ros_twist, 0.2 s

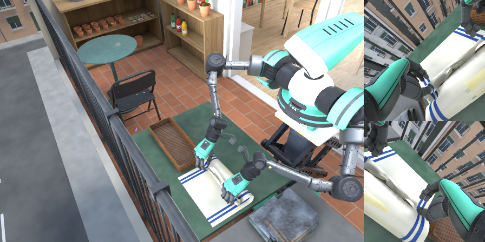R 558 -95 68, 0 1 -100, 98 18 0, 21, tips 15 30 124, 25 65 126, 7 66 125, -10 40 63, -21 39 58. L 558 98 68, -1 -1 -100, -98 18 1, 20, tips 15 -30 124, 21 -64 126, 5 -65 126, -13 -67 122, -29 -68 110. Base. Camera 996 567 1093, -33 -66 -68, -85 51 -8

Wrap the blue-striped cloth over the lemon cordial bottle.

right_twist: {linear: {x: 0.019, y: 0.000, z: 0.013}, angular: {x: 0.00, y: 0.00, z: 0.00}}
right_gripper: {position: 0.036}
right_thumb: {thumb_x: 0.000, thumb_y: 0.000, thumb_z: 0.000}
right_index: {index_x: 0.000, index_y: 0.000, index_z: 0.000}
right_middle: {middle_x: 0.000, middle_y: 0.000, middle_z: 0.000}
right_ring: {ring_x: 0.000, ring_y: 0.000, ring_z: 0.005}
right_little: {little_x: 0.000, little_y: 0.000, little_z: 0.000}
left_twist: {linear: {x: 0.019, y: 0.000, z: 0.015}, angular: {x: 0.00, y: 0.00, z: 0.00}}
left_gripper: {position: 0.035}
left_thumb: {thumb_x: 0.001, thumb_y: -0.005, thumb_z: -0.001}
left_index: {index_x: 0.000, index_y: -0.006, index_z: -0.004}
left_middle: {middle_x: -0.003, middle_y: -0.022, middle_z: -0.002}
left_ring: {ring_x: 0.001, ring_y: -0.008, ring_z: 0.000}
left_little: {little_x: 0.000, little_y: -0.013, little_z: -0.001}
cmd_vel: {linear: {x: 0.000, y: 0.000}, angular: {z: 0.00}}
